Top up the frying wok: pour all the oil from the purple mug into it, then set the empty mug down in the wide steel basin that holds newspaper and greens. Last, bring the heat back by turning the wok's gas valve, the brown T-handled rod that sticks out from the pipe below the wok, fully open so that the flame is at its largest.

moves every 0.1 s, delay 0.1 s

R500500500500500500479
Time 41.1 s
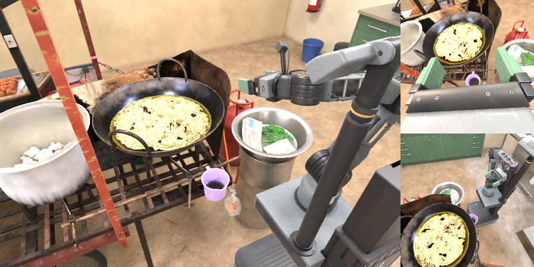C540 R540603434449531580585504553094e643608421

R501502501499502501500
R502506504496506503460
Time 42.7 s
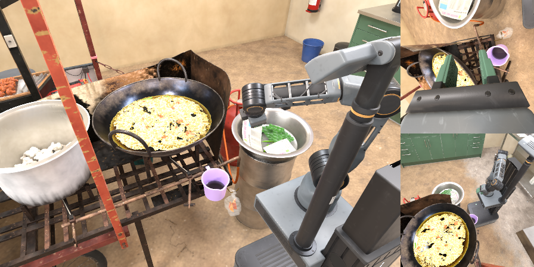C540 R548653446520585549510548413041e620600407

R498535499487538516500
R497534498486538516500
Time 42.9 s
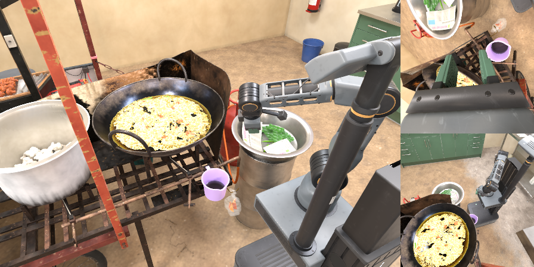C540 R548661446521592534479538410041e617600407

R495533499486537515500
R494532499487536514500
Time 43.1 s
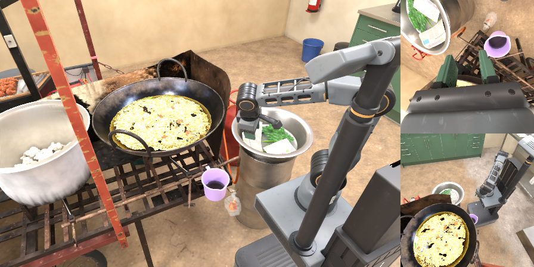C540 R547668445518597518450525417041e614600407

R492531499487537513500
R491530500487538513500
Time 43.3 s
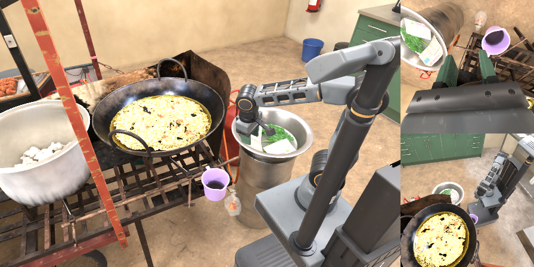C540 R545675445511599504427511433041e611600408

R491531501486538513500
R490529502487537512500
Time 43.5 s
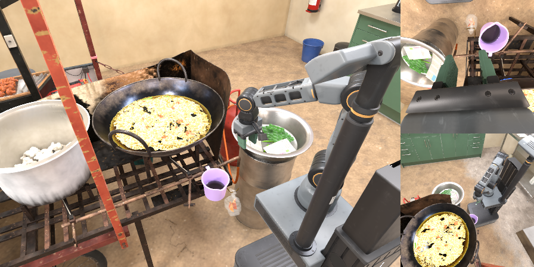C540 R543682445500600491410496457041e608599409

R489527504487538511500
R489526505486538511500
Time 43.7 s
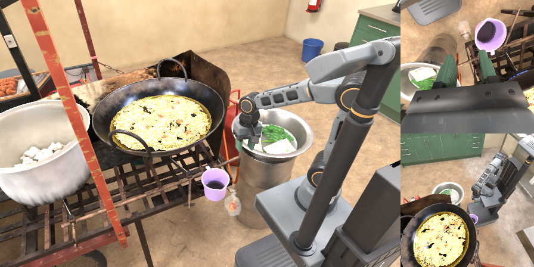C540 R540689446488598482402485486041e606600411

R490526506486538510500
R490524506487538509500
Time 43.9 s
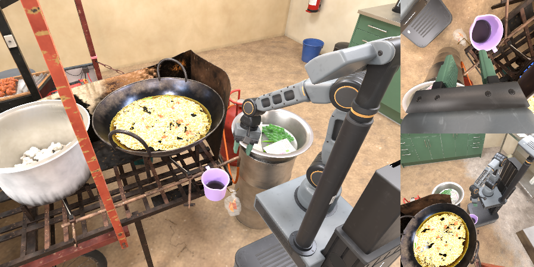C540 R538695447474594477404478517041e603600414

R489522507487538508500
R490521509486537508500
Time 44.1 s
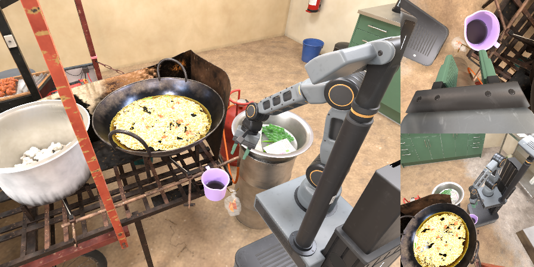C540 R535700448462589477415476547041e601600417

R490522511486538507500
R491522512485539506500
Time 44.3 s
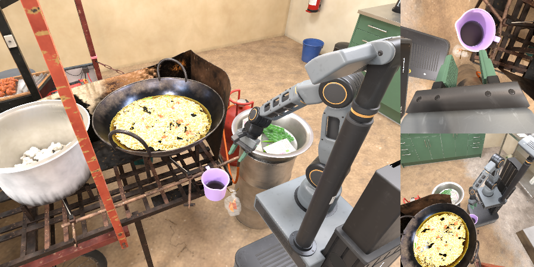C540 R533704451451585480434478572041e598601420

R492522512485540505500
R493522514485540504500
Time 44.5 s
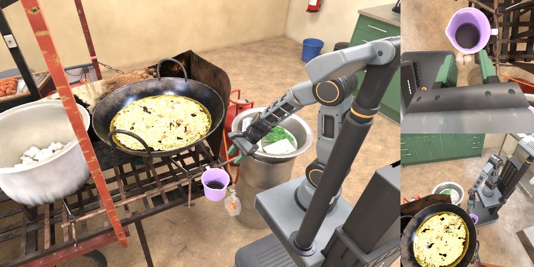C540 R531709454442580486459486590041e595602424

R494522514485539504500
R495522514485539503500
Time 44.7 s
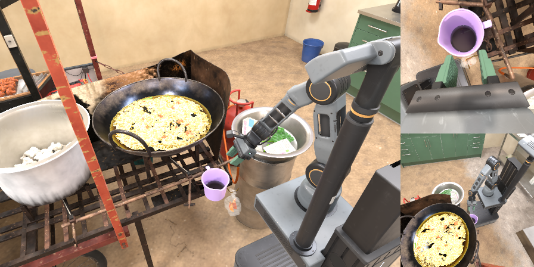C540 R530714457437578495488497599041e591604428

R496520514486537502500
R497517512488532502500
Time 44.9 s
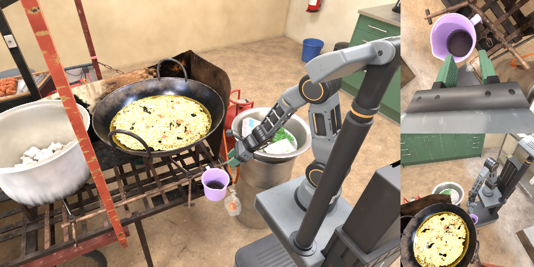C540 R529719460436577504517509598041e587606431

R498513509491525502500
R499509506495517502500
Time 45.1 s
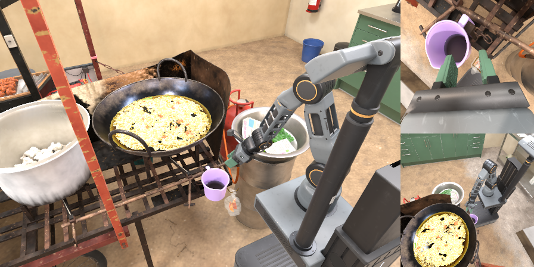C540 R528722462437577511536516592041e584607433

R499504504497510501500
R499501502
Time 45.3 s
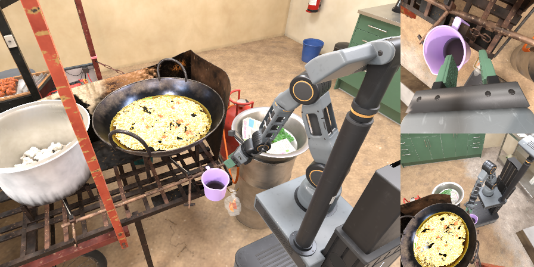C540 R528724463437576515544519588041e583608433

hold
hold
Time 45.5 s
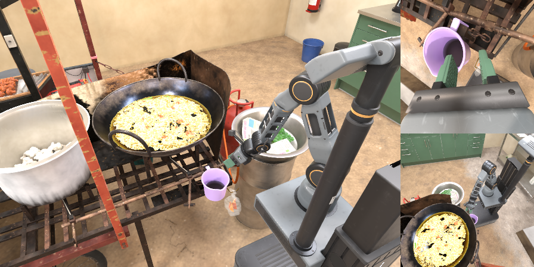C540 R528724463437576515544519588041e583608433

hold
R498502499500500499500
R495506497499499498500
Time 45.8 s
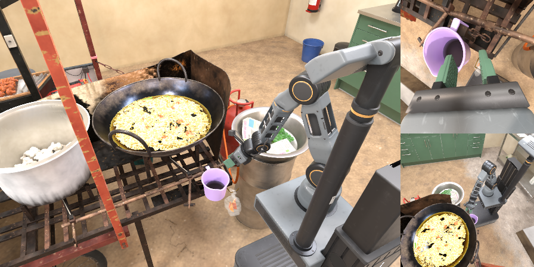C540 R528724463437576515544519588041e583608433

R490512496498499496500
R488517495498499494500
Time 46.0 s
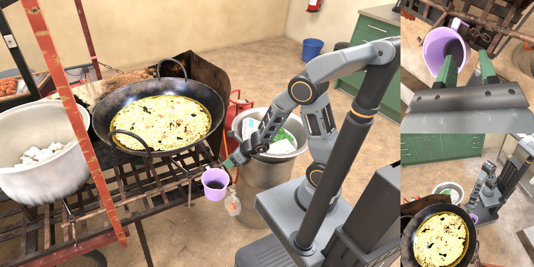C540 R526726462439578513544519588041e580610434

R487519496498499495500
R488519497498499496500
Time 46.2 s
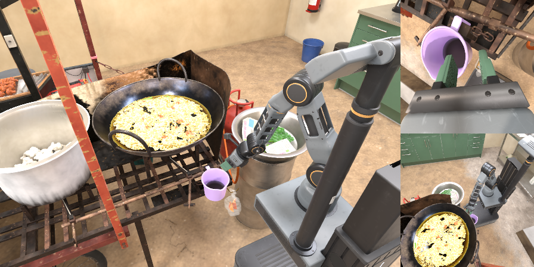C540 R523730461442581512544518588041e576612436

R491518499498499497500
R492518500499499498500
